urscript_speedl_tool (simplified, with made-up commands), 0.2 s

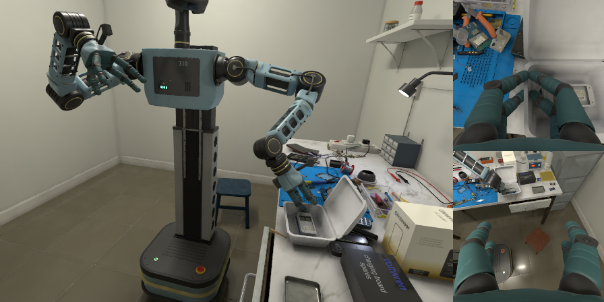R -281 49 668, 68 66 -32, -42 -1 -91, 112, tips 19 -66 131, 19 66 131, -19 66 131, -19 -66 131. L 273 384 664, 64 77 -10, -16 0 -99, 0, tips 19 7 130, 19 -6 130, -19 -8 131, -19 8 131. Camera 438, 1 32 95, 100 -5 0

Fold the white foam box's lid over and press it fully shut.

right: speedl(in_tool([0.000, 0.000, 0.000, 0.00, 0.00, 0.00]), a=5)
right: rq_move(0)
right: set_thumb([0.000, 0.000, 0.000])
right: set_index([0.000, 0.000, 0.000])
right: set_middle([0.000, 0.000, 0.000])
right: set_ring([0.000, 0.000, 0.000])
left: speedl(in_tool([-0.025, -0.104, -0.022, 0.14, 0.00, -0.19]), a=5)
left: rq_move(255)
left: set_thumb([0.000, 0.000, 0.000])
left: set_index([0.000, 0.000, 0.000])
left: set_middle([0.000, 0.000, 0.000])
left: set_ring([0.000, 0.000, 0.000])
